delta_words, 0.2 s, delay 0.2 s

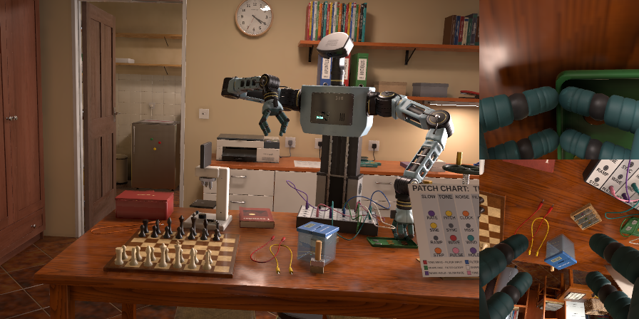R 152 172 1928, 12 90 -42, 96 0 26, 48, tips 19 -32 131, 19 32 131, -19 32 131, -19 -32 131. L 639 562 1729, 0 100 0, -4 0 -100, 0, tips 19 8 109, 19 -8 109, -19 -7 109, -19 8 109. Base. Camera 1319, 1 15 99, 100 -3 0

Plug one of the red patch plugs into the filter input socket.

R right 0 close 1t500499500i500500500m500500500r500500500 L left 2 away 25 cw 1t500498498i500504497m500503497r500496497 B500500500
